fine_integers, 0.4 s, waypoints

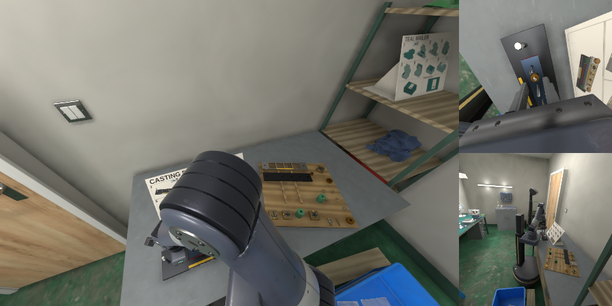R 143 360 80, 0 -1 -100, 88 48 0, 32. Base. Head 9 45. Camera 20 168 765, 70 11 -71, 16 -99 0
14269,35986,7967,15957,26986,-100,3240,0,0,0,1559,7846

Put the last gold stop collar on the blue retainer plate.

18900,27025,12241,16065,26918,-113,3240,-13,-10,-2,1568,7845
